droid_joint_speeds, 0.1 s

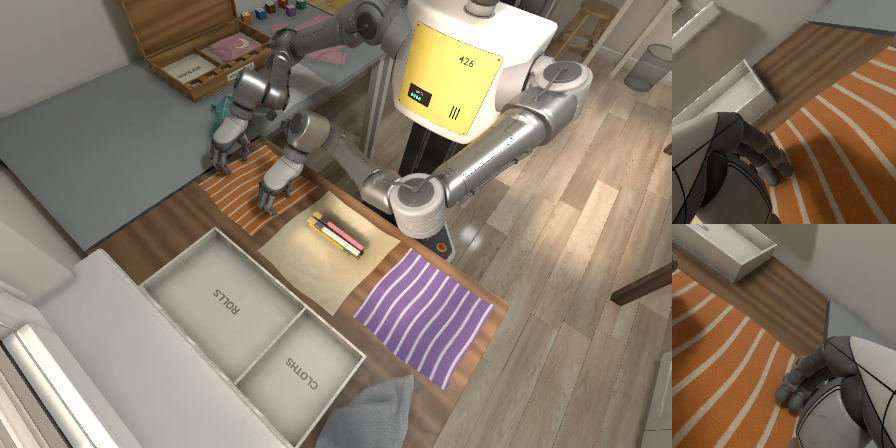R joints -2 60 -13 133 31 -74 48, 498 -404 23, 0 0 -100, 100 -6 0, 51, tips 13 17 134, 25 84 135, 6 85 135, -11 86 131. L joints 76 4 -89 100 36 -93 110, 512 -213 23, 0 0 -100, -100 7 0, 51, tips 13 -17 134, 25 -85 136, 6 -85 135, -11 -86 131. Torso joints 669. Base. Camera 881 251 774, -46 -32 -83, -64 77 6

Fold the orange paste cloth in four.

[-0.03, -0.02, -0.01, -0.01, -0.04, 0.03, -0.01, 0.51, 0.000, 0.000, 0.000, 0.000, 0.000, 0.000, 0.000, 0.000, 0.000, 0.000, 0.000, 0.000, -0.01, -0.03, -0.02, -0.05, -0.01, 0.02, 0.00, 0.51, 0.000, 0.000, 0.000, 0.000, 0.000, 0.000, 0.000, 0.000, 0.000, 0.000, 0.000, 0.000, 0.000, 0.000, 0.000, 0.00]
